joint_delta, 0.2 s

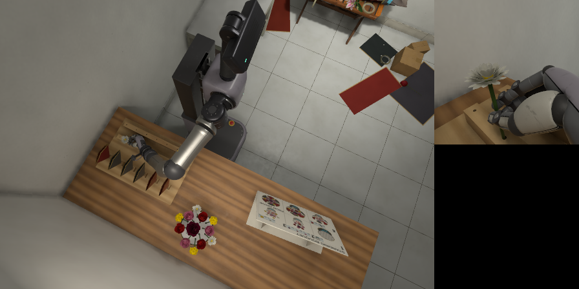R joints 104 97 -49 92 106 35 57, -338 -396 83, -80 -30 -52, -42 90 14, 1, tips 13 33 105, 18 47 106, 3 45 105, -11 42 102. Torso joints 830. Base. Camera 231 -488 1427, -9 21 -97, 90 44 1

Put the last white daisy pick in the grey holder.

R497496499503504496498499t500508498i499498499m500496499r500498500 B500500500
